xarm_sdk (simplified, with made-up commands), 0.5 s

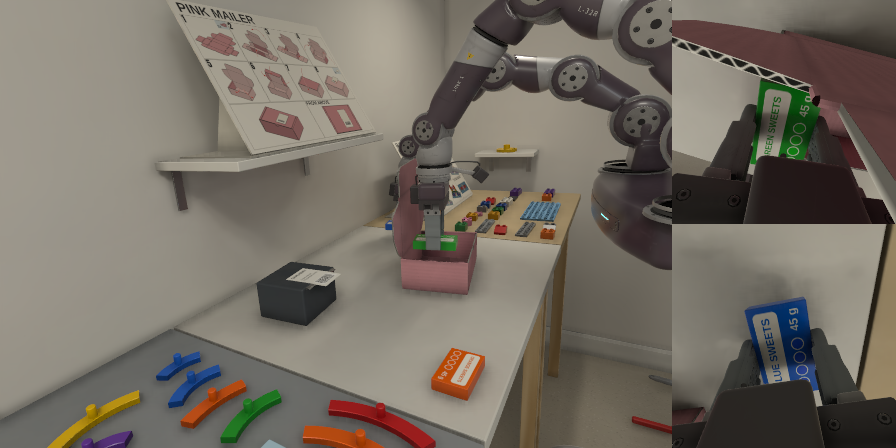R 598 -246 852, 18 0 -98, 2 -100 0, 49. L 445 69 910, 0 1 -100, 5 -100 -1, 49. Base. Camera 300 878 1181, 40 -88 -27, -92 -39 -8
right.set_servo_cartesian([597.8, -245.8, 851.9, 179.8, -10.4, 1.1])
right.set_gripper_position(441)
left.set_servo_cartesian([445.4, 69.0, 909.9, -179.4, -0.1, 2.6])
left.set_gripper_position(442)
base.move(0.0, 0.0, 0.0)

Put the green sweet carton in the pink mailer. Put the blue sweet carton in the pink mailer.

right.set_servo_cartesian([578.3, -248.1, 873.9, 179.8, -10.4, 1.1])
right.set_gripper_position(420)
left.set_servo_cartesian([456.3, 23.3, 837.1, -179.9, 0.2, 0.3])
left.set_gripper_position(418)
base.move(0.0, -0.1, 0.0)
